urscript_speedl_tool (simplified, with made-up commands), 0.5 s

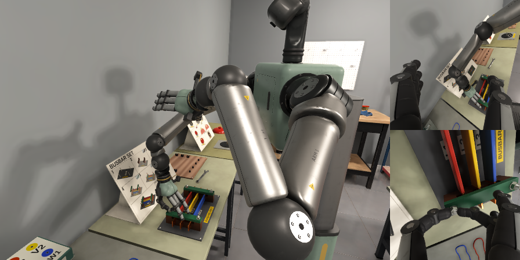R -103 644 837, 16 98 -10, 83 -19 -52, 10, tips 0 -16 129, 23 79 144, 0 11 130, -23 80 144. L -52 166 733, -39 37 84, 88 42 22, 126, tips 0 76 145, 23 -74 147, 0 -74 147, -23 -74 147. Base. Camera 1548, 0 31 95, 100 -1 0

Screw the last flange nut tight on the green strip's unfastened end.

right: speedl(in_tool([0.001, -0.001, 0.002, 0.22, -0.25, 2.03]), a=5)
right: rq_move(255)
right: set_thumb([0.000, 0.000, 0.000])
right: set_index([0.000, 0.015, -0.008])
right: set_middle([0.000, 0.000, 0.000])
right: set_ring([0.000, 0.011, -0.008])
left: speedl(in_tool([0.000, 0.000, 0.001, 0.00, 0.00, 0.00]), a=5)
left: rq_move(0)
left: set_thumb([0.000, 0.000, 0.000])
left: set_index([0.000, 0.000, 0.000])
left: set_middle([0.000, 0.000, 0.000])
left: set_ring([0.000, 0.000, 0.000])
set_base([0.000, 0.000, 0.000])
